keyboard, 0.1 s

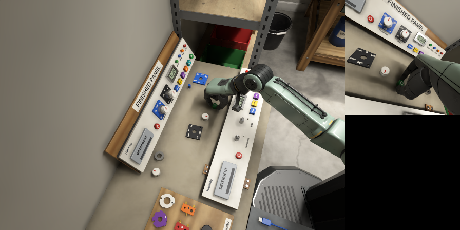R 98 774 501, -1 100 0, -80 -1 60, 5, tips 20 39 148, 21 75 150, 8 52 87, -13 48 76. Camera 1646, -9 85 51, 99 10 0

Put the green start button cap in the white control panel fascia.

> d1 r3 w1 x5 middle 0 -1 -1
